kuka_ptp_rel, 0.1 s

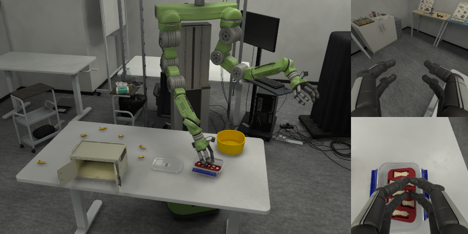R joints -3 -4 54 25 41 -66 46, 591 -90 82, 32 34 -88, 81 -58 7, 0, tips 18 -6 146, 18 7 146, -18 8 146, -18 -9 147. L joints 36 -22 76 63 42 -73 88, 597 475 406, 82 21 -53, 24 -97 0, 60, tips 18 38 147, 18 -37 146, -18 -37 146, -18 37 146. Torso joints 827. Base. Camera 1965 -621 1130, -86 21 -46, 24 97 0

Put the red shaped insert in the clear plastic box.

R: PTP_REL {A1 -1.25, A2 -2.13, A3 -0.38, A4 2.01, A5 -3.85, A6 4.71, A7 -0.67}
L: GRIP(60.2)
